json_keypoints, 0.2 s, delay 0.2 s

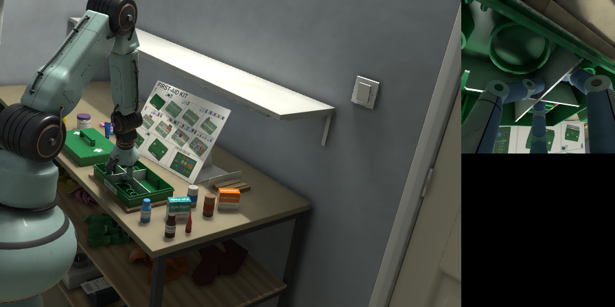R 360 239 35, 16 28 -94, -2 96 28, 23, tips 0 0 141, 25 15 148, -24 16 149. Base. Camera -380 -1092 779, 62 69 -38, 77 -63 14
{"arm": {"points": [340.8, 205.3, 148.8, 361.0, 218.7, 29.3, 359.9, 260.0, 41.5], "thumb": [0.0, 0.2, 140.6], "index": [24.8, 15.5, 148.4], "middle": [-24.3, 16.0, 148.9]}, "base": [0.0, 0.0, 0.000]}

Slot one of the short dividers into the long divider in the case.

{"arm": {"points": [340.5, 205.2, 148.9, 360.7, 211.8, 27.5, 359.4, 266.5, 43.6], "thumb": [0.0, 2.2, 142.1], "index": [33.9, 20.2, 148.5], "middle": [-34.1, 19.6, 149.0]}, "base": [0.0, -0.1, 0.000]}
